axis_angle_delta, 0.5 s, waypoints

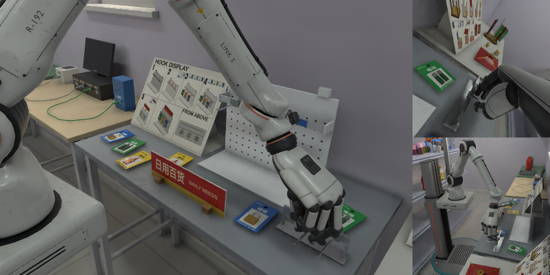R 475 -414 62, 0 1 -100, -13 -99 -1, 16, tips 21 48 177, 34 85 178, 9 85 178, -14 57 93, -30 56 85. Base. Camera -104 -550 542, 73 53 -43, 59 -81 1

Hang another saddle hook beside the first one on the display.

position: 0.0 0.0 -0.1; rotation: -0.82 -0.57 0.03 0.7; gripper: 0.5; thumb: 0.0 0.5 0.0; index: 0.0 -0.6 0.0; middle: 0.0 -0.5 0.0; ring: 0.0 0.0 0.0; little: 0.0 0.0 0.0
